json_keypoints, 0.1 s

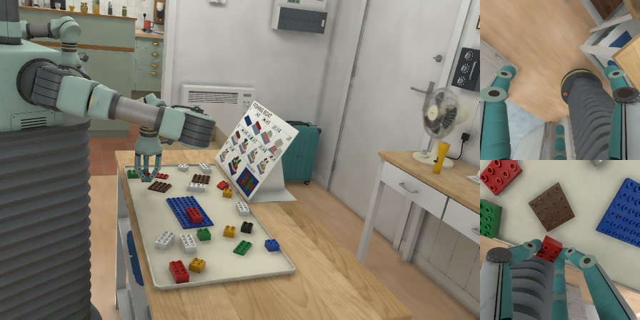R 345 -215 67, 0 0 -100, -55 -83 0, 17, tips 0 -40 146, 5 1 147, -5 2 147. L 417 408 230, 0 0 -100, 70 -71 0, 142, tips 0 82 147, 71 -41 147, -71 -41 147. Base. Camera -472 -1247 648, 73 58 -35, 65 -75 12
{"right": {"points": [345.4, -214.6, 186.8, 355.3, -199.1, 66.8, 334.7, -230.3, 66.9], "thumb": [0.0, -40.0, 146.1], "index": [5.0, 1.5, 147.3], "middle": [-4.8, 1.6, 147.2]}, "left": {"points": [416.9, 408.6, 349.5, 473.9, 350.6, 229.7, 359.6, 465.6, 229.3], "thumb": [0.0, 82.0, 146.6], "index": [71.1, -41.0, 146.5], "middle": [-71.1, -41.0, 146.5]}, "base": [0.0, 0.0, 0.000]}

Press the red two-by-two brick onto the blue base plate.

{"right": {"points": [347.2, -240.2, 191.2, 366.3, -221.0, 71.2, 327.1, -259.6, 71.3], "thumb": [0.0, -15.1, 138.1], "index": [-26.0, -15.2, 119.2], "middle": [26.7, -15.2, 119.4]}, "left": {"points": [417.1, 408.5, 349.5, 473.9, 350.5, 229.6, 359.6, 465.5, 229.4]}}
